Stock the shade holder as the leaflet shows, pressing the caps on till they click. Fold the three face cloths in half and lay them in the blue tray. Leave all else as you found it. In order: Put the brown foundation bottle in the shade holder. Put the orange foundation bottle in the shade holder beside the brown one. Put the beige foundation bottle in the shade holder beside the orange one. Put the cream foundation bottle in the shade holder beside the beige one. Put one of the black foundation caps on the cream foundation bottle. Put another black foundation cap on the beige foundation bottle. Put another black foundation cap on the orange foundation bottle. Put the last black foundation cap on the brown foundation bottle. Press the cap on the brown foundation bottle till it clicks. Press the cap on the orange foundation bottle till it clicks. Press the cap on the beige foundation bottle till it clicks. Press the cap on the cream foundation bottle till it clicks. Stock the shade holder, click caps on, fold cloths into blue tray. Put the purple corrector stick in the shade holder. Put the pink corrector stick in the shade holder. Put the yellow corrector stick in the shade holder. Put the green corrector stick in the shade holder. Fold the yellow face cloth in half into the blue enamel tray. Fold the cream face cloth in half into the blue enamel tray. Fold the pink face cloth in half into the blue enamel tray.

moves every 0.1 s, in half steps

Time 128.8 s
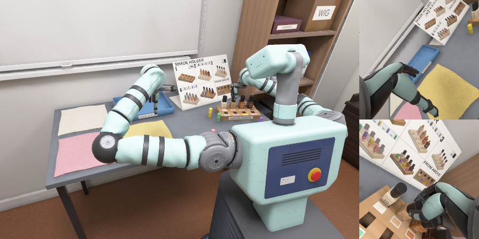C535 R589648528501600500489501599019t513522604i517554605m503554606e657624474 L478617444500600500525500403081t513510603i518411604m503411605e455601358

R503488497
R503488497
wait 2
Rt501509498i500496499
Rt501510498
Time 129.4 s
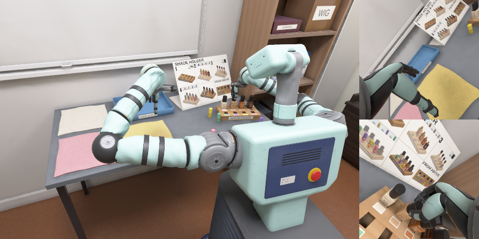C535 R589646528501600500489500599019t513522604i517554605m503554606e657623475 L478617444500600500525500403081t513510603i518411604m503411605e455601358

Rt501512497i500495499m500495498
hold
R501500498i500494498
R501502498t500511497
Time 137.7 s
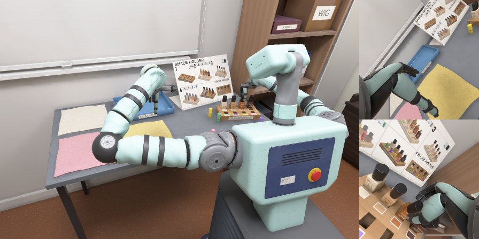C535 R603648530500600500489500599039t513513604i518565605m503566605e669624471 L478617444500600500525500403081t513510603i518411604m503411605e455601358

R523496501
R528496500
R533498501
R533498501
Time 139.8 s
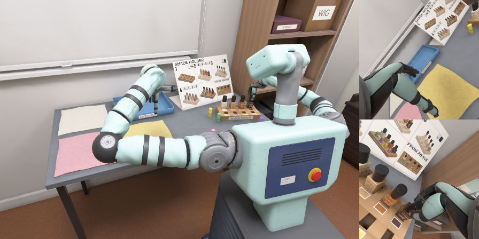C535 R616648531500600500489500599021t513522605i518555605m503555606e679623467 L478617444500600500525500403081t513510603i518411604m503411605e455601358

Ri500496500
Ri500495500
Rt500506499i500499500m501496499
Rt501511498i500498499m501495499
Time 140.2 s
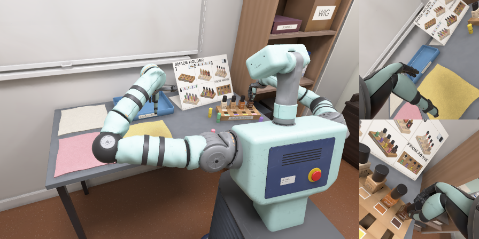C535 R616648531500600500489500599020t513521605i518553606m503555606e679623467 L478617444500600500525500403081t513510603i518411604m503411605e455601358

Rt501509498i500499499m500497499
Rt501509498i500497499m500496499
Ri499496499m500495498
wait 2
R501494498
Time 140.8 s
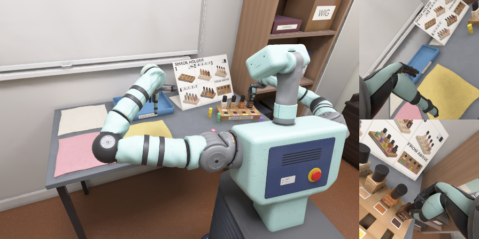C535 R616648531500600500489500599019t513523605i517554605m503555606e679623467 L478617444500600500525500403081t513510603i518411604m503411605e455601358

R501492498
R501490498
R501488498
hold
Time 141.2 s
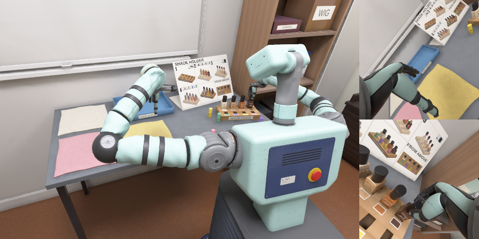C535 R616647531500600500489500599019t513523605i517554605m503555606e679623467 L478617444500600500525500403081t513510603i518411604m503411605e455601358

hold
hold
R501498498t500510497i500495498
R501502498t500511497i500494498m500494498
R503504497
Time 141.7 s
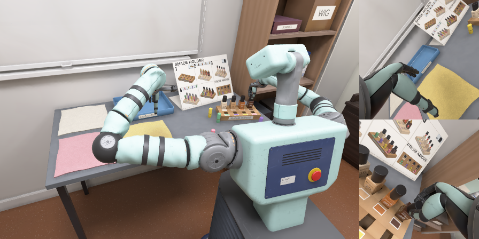C535 R616647531500600500489500599018t513523604i518553605m503555606e679623467 L478617444500600500525500403081t513510603i518411604m503411605e455601358

R501502496
Rm501494498
R501498498
hold
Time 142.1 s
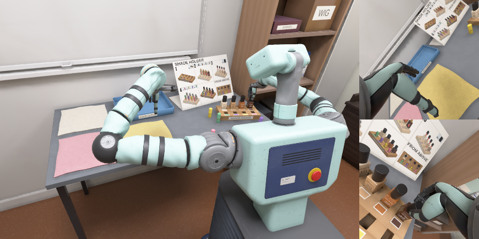C535 R616648531500600500489500599020t513522605i518554605m503555606e679623467 L478617444500600500525500403081t513510603i518411604m503411605e455601358

hold
Rt499508498i500496499m500495498
Rt500503500i500499500m500498500
Rt500499500i500501500m500501500
Rt500499500i500501500
Rt500499500i500502500m500502500
Rt500498500i500503500m500503500
Rt500495500i500506500m500507500
Rt500492499i500509500m500509499
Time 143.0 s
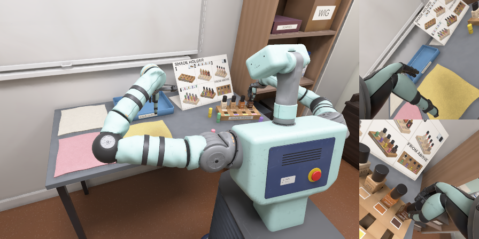C535 R616648531500600500489500599029t513518605i518559605m503561606e679623467 L478617444500600500525500403081t513510603i518411604m503411605e455601358

Rt500494500
Ri500505500
hold
hold
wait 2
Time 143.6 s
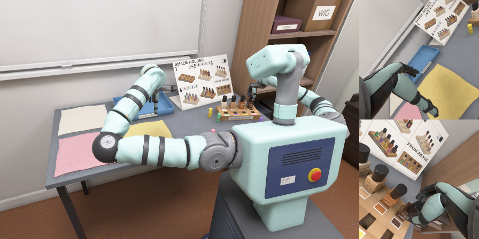C535 R616648531500600500489500599040t513513605i518565605m503566605e679623467 L478617444500600500525500403081t513510603i518411604m503411605e455601358

R501486498
R501472498
R501462496
R501458493499498502500
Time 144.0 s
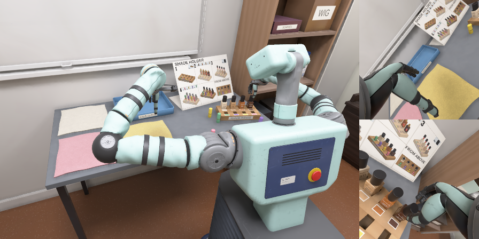C535 R616642531500600500489500599040t513513605i518565605m503566605e679621468 L478617444500600500525500403081t513510603i518411604m503411605e455601358

R503464487500490500500
R507474477502484501500
R507488467500476500500
R506500458500470500500
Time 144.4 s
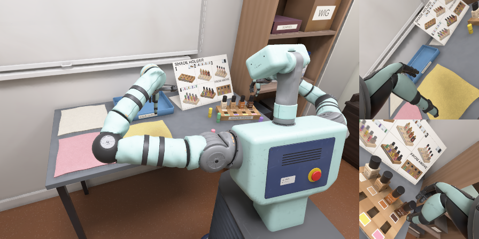C535 R617638525500600501474500597040t513513605i518565605m503566605e683619466 L478617443500600500525500403081t513510603i518411604m503411605e455601358

R506504455499468502500
R509504455499468502500
R509506455500468500500
R507506454500468500500
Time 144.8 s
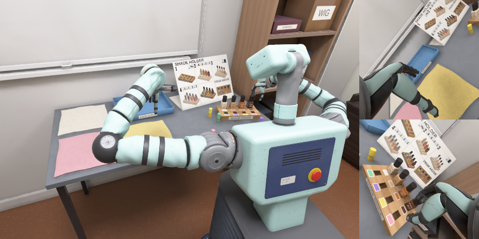C535 R619640517500600501454499589040t513513605i518565605m503566605e690620460 L478617443500600500525500403081t513510603i518411604m503411605e455601358

R507506454497466500500
R507506454497466500500
R507506454499468502500
R507506454500468500500
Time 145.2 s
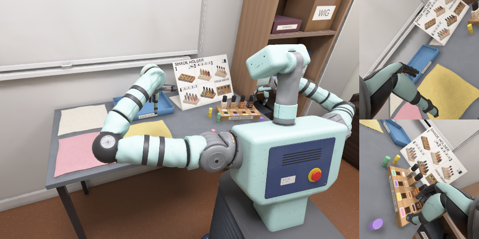C535 R620642506499600501431499572040t513513605i518565605m503566605e697621454 L478617444500600500525500403081t513510603i518411604m503411605e455601358

R507508454500466500500
R509508455497468500500
R508510457497468500500e513516482
R507514461500468500500
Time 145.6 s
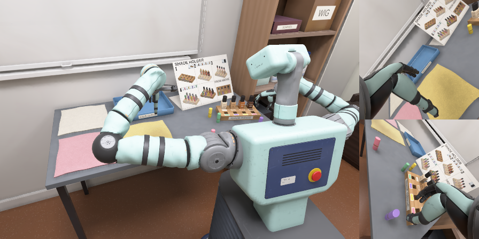C535 R622644496499600500415499553040t513513605i518565605m503566605e701623449 L478617443500600500525500403081t513510603i518411604m503411605e455601358

R506524468500476500500
R505534473497484500500
R503542481
R501546493500498500500
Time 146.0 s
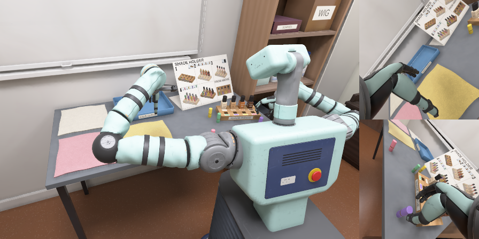C535 R622652492499600500410499544040t513513605i518565605m503566605e703627445 L478617443500600500525500403081t513510603i518411604m503411605e455601358

R501540498
R501532498
R501524498
R501516498
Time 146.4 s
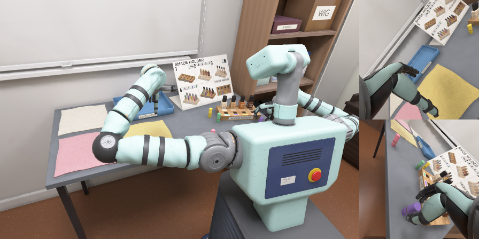C535 R623660492499600500410499544040t513513605i518565605m503566605e703633443 L478617444500600500525500403081t513510603i518411604m503411605e455601358

R501506498
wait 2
Rt500504500i500497500m500497500
Rt500507500i500495500m500495500
Ri500495500
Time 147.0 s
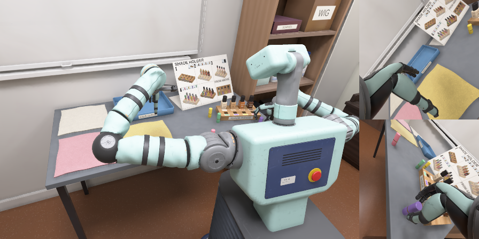C535 R623661492499600500410499544037t513515605i518564605m503565605e703633443 L478617444500600500525500403081t513510603i518411604m503411605e455601358

Rt500505500i500495500m500495500
Rt500505500i500495500m500495500
Rt500505500i500495500m500495500
Rt500505500i500495500m500495500
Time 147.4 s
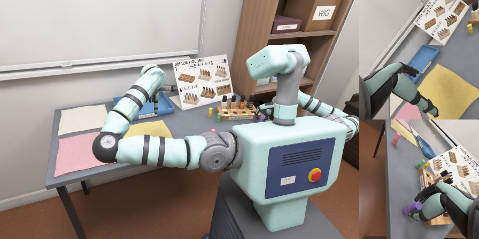C535 R623661492499600500410499544022t513522605i518557605m503558605e703633443 L478617444500600500525500403081t513510603i518411604m503411605e455601358

Rt500505500i500495500m500495500
Rt499505500i500495500m500495500
Ri500495500m500495500
Rt500504499i500498500m500499500
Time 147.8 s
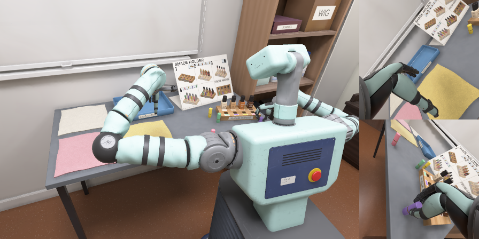C535 R623661492499600500410499544014t513525605i518552606m503553606e703633443 L478617443500600500525500403081t513510603i518411604m503411605e455601358

Rt501508497i499497499m501499499
Rt501513495i499495497m501498498
Rt501512496i499494497m500496498
R500498497t501510497i500493498
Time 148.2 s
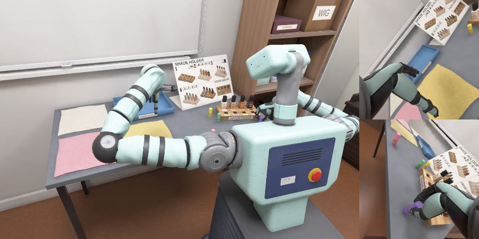C535 R623661492499600500410499544012t513528604i517552605m503554605e703633443 L478617444500600500525500403081t513510603i518411604m503411605e455601358

Ri500493498
hold
hold
R501486498e495500506
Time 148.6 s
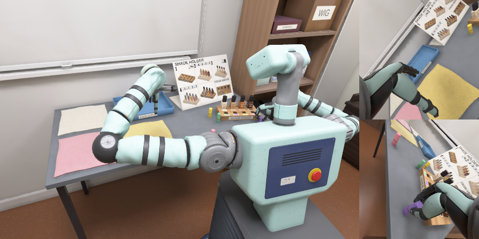C535 R622661492499600500410499544012t513527604i518552605m503554605e703633443 L478617443500600500525500403081t513510603i518411604m503411605e455601358

R501474498e496492507
R501464498e498482512
R501456498e496476515
R497452500
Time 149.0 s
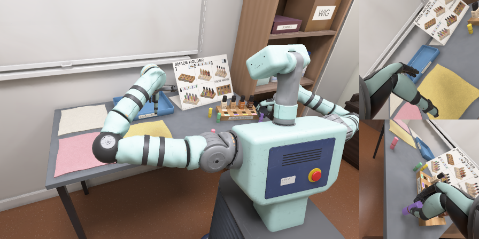C535 R622654492499600500410500544012t513527604i518552605m503554605e703630444 L478617443500600500525500403081t513510603i518411604m503411605e455601358

R489448507
R472458518
R456470531
R445484537500500500500
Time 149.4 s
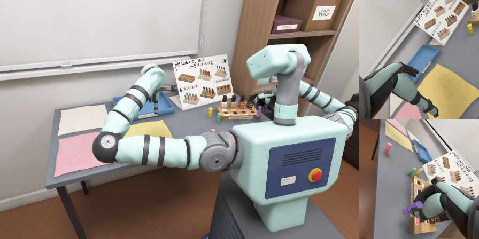C535 R616645496500600500410500544012t513527604i518552605m503554605e698625452 L478617443500600500525500403081t513510603i518411604m503411605e455601358

R442496540
R442500540
R442500538
R443498536
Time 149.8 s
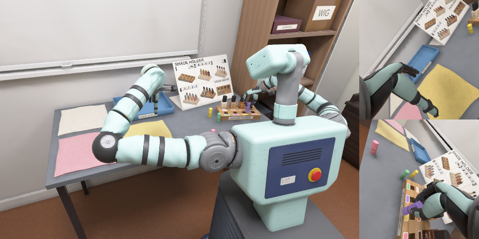C535 R603646505500600499410500544012t513527604i518552605m503554605e684627463 L478617444500600500525500403081t513510603i518411604m503411605e455601358

R449500536
R456502531e444514526
R464504524e452514520
R476512516
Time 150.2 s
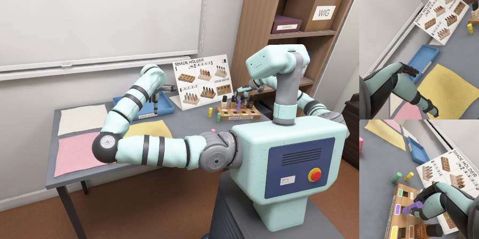C535 R593646512500600499410500544012t513527604i518552605m503554605e673629468 L478617444500600500525500403081t513510603i518411604m503411605e455601358

R486520507
R496518502
R500514500
R501508498
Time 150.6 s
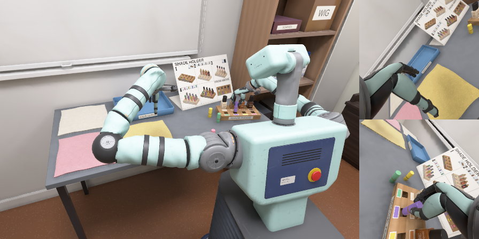C535 R591651513500600500410500544012t513527604i518552605m503554605e671632468 L478617443500600500525500403081t513510603i518411604m503411605e455601358

R501500498501500498500
hold
hold
R507498495505500507500
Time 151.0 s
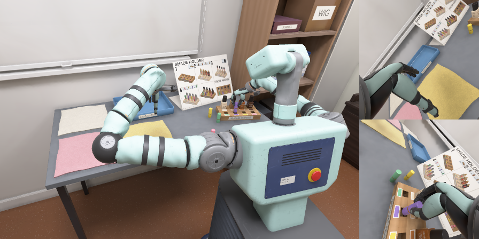C535 R591651514501600500410500544012t513527604i518552605m503554605e671632468 L478617443500600500525500403081t513510603i518411604m503411605e455601358

R508500494508500509500
R507502495506500505500
R503502497
R501504498
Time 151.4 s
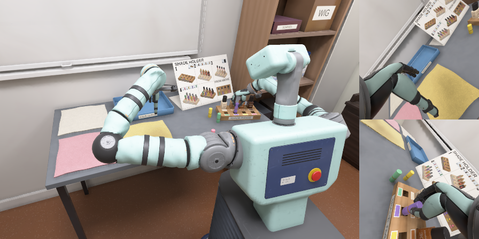C535 R592652513496600504410495544012t513527604i518552605m503554605e673634466 L478617443500600500525500403081t513510603i518411604m503411605e455601358

R501504498
R501504498
R501506498
R503508497
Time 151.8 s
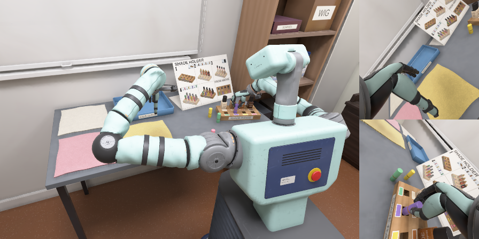C535 R591654513496600504410495544012t513527604i518552605m503554605e673635466 L478617444500600500525500403081t513510603i518411604m503411605e455601358

R503512497m501495498
R501514498
R501512498
R501508498
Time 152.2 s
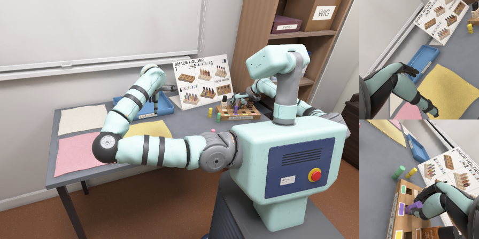C535 R592657513496600504410495544012t513527604i518552605m503553605e673637465 L478617444500600500525500403081t513510603i518411604m503411605e455601358

R501506498
hold
R501500498
hold
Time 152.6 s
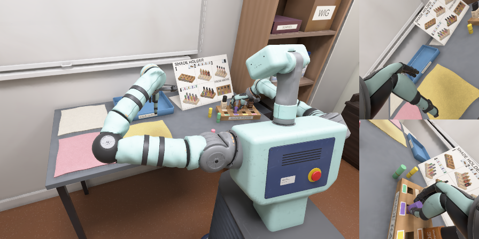C535 R591658513496600504410495544012t513527604i518552605m503553605e673638465 L478617443500600500525500403081t513510603i518411604m503411605e455601358

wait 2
Rt500505499i500497499m500497499
Rt500501500i500499500m500499500
Rt500499500i500501500m500501500
Rt500499500i500502500m500502500
